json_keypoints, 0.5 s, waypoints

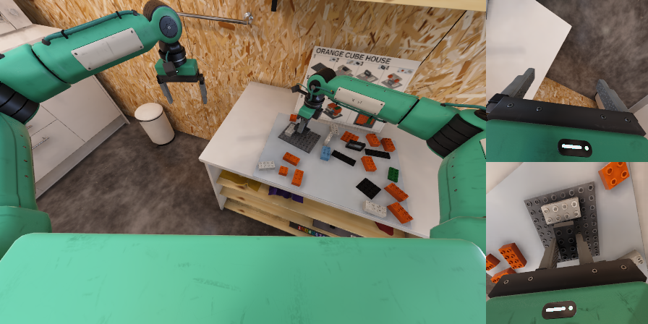R 664 -256 68, 0 0 -100, 77 -64 0, 30. L 620 199 235, 0 0 -100, 0 100 0, 110. Base. Camera 128 1 574, 57 1 -82, 1 -100 0
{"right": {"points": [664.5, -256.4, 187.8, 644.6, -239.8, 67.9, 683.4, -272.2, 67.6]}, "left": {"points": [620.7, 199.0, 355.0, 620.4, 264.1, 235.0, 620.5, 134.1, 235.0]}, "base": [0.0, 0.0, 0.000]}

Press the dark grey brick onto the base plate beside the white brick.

{"right": {"points": [674.6, -269.3, 179.0, 666.8, -263.8, 59.0, 683.0, -275.7, 59.1]}, "left": {"points": [620.7, 199.3, 355.0, 620.4, 264.3, 235.0, 620.4, 134.3, 235.0]}}
